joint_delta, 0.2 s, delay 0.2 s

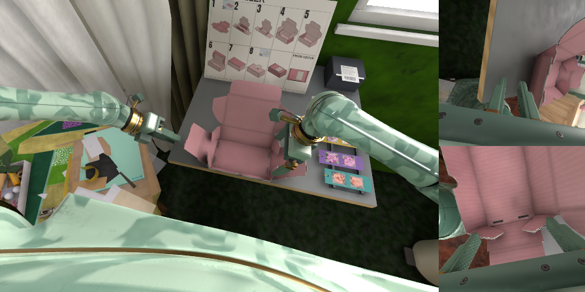R joints 56 35 -70 107 93 -97 4, 414 -94 868, 0 24 -97, 100 2 0, 110. L joints 76 69 -110 110 114 -27 26, 399 229 855, 20 -63 -75, -3 -77 64, 20. Torso joints 355. Base. Camera 123 15 1374, 48 11 -87, 23 -97 0

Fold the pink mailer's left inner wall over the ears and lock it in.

R495476493487477507506490 L492456481493449552562500 B500500500
